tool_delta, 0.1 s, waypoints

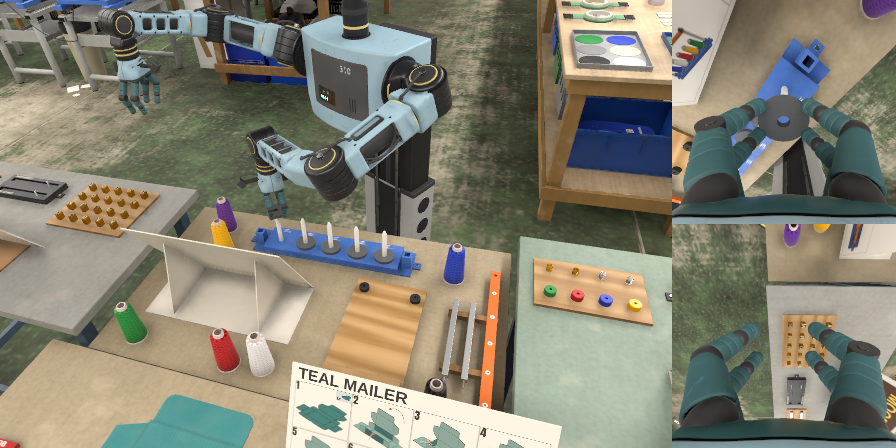R -582 558 1247, 0 100 0, -29 0 -96, 49, tips 19 -33 131, 19 33 131, -19 33 131, -19 -33 131. L -230 822 1071, 0 100 0, -30 0 95, 34, tips 19 25 130, 19 -26 131, -19 -29 131, -19 28 131. Base. Camera 968, -4 64 77, 100 7 0

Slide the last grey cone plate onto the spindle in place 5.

R500501500500500499501t500500500i500500500m500500500r500500500 L501501521499501499485t500489497i500518495m500518495r500482495 B500500500
